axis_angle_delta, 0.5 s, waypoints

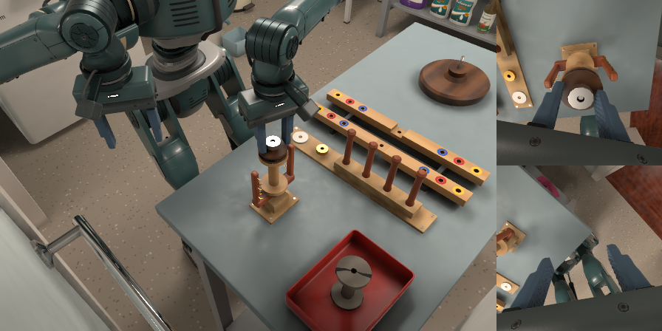R 317 -325 268, 0 0 -100, -58 -81 -1, 68. L 447 -123 198, 0 0 -100, -35 -94 0, 39. Base. Camera 820 -498 736, -51 42 -75, 69 73 -6

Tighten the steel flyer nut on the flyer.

left position: -0.1 0.0 0.0; rotation: 0.00 0.00 1.00 59.8
base: 0.0 0.0 0.0
